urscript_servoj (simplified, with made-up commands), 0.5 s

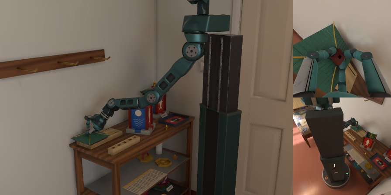R joints 50 34 47 33 -50 45, 505 -481 100, 32 -72 -62, -66 -64 40, 29, tips 0 -27 153, 13 7 149, -23 13 153. Torso joints 757. Base. Camera 1048 1234 782, -47 -84 -26, -87 49 -1
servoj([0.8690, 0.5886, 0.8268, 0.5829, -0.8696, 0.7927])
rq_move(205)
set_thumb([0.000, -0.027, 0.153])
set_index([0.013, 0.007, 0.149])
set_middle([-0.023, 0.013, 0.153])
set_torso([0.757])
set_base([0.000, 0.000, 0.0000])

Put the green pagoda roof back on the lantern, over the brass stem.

servoj([0.8695, 0.5545, 0.9990, 0.5278, -0.9866, 0.8835])
rq_move(238)
set_thumb([0.000, -0.014, 0.148])
set_index([0.008, 0.004, 0.146])
set_middle([-0.006, 0.004, 0.144])
set_base([0.000, 0.000, 0.0002])
